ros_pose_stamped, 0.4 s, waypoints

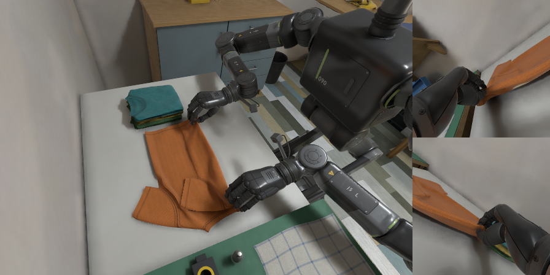R 510 -138 816, 56 -1 -83, 83 0 56, 0, tips 16 43 122, 21 58 125, 4 56 124, -13 53 121, -27 55 109. L 512 164 817, 56 0 -83, -83 1 -56, 0, tips 18 -48 122, 23 -61 127, 3 -54 125, -12 -50 122, -27 -52 109. Base. Camera 714 350 1364, -30 -57 -77, -92 38 7
right_pose: {position: {x: 0.5101, y: -0.1376, z: 0.8163}, orientation: {x: 0.678, y: 0.673, z: 0.206, w: 0.210}}
right_gripper: {position: 0.0000}
right_thumb: {thumb_x: 0.0161, thumb_y: 0.0431, thumb_z: 0.1216}
right_index: {index_x: 0.0208, index_y: 0.0578, index_z: 0.1248}
right_middle: {middle_x: 0.0037, middle_y: 0.0561, middle_z: 0.1239}
right_ring: {ring_x: -0.0126, ring_y: 0.0530, ring_z: 0.1215}
right_little: {little_x: -0.0274, little_y: 0.0551, little_z: 0.1094}
left_pose: {position: {x: 0.5119, y: 0.1641, z: 0.8169}, orientation: {x: -0.673, y: 0.679, z: -0.209, w: 0.207}}
left_gripper: {position: 0.0000}
left_thumb: {thumb_x: 0.0178, thumb_y: -0.0476, thumb_z: 0.1220}
left_index: {index_x: 0.0229, index_y: -0.0610, index_z: 0.1269}
left_middle: {middle_x: 0.0034, middle_y: -0.0545, middle_z: 0.1247}
left_ring: {ring_x: -0.0124, ring_y: -0.0502, ring_z: 0.1218}
left_little: {little_x: -0.0273, little_y: -0.0520, little_z: 0.1090}
base: {forward: 0.0000, left: 0.0000, turn_left: 0.000}

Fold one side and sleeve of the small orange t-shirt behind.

right_pose: {position: {x: 0.4851, y: -0.1373, z: 0.7971}, orientation: {x: 0.680, y: 0.674, z: 0.204, w: 0.206}}
right_thumb: {thumb_x: 0.0170, thumb_y: 0.0515, thumb_z: 0.1186}
right_index: {index_x: 0.0203, index_y: 0.0499, index_z: 0.1219}
right_middle: {middle_x: 0.0039, middle_y: 0.0539, middle_z: 0.1229}
right_ring: {ring_x: -0.0126, ring_y: 0.0529, ring_z: 0.1215}
right_little: {little_x: -0.0273, little_y: 0.0550, little_z: 0.1094}
left_pose: {position: {x: 0.4858, y: 0.1639, z: 0.7973}, orientation: {x: -0.675, y: 0.680, z: -0.203, w: 0.201}}
left_thumb: {thumb_x: 0.0174, thumb_y: -0.0575, thumb_z: 0.1176}
left_index: {index_x: 0.0207, index_y: -0.0462, index_z: 0.1217}
left_middle: {middle_x: 0.0040, middle_y: -0.0512, middle_z: 0.1232}
left_little: {little_x: -0.0272, little_y: -0.0520, little_z: 0.1090}
base: {forward: -0.0001, left: -0.0002, turn_left: 0.000}
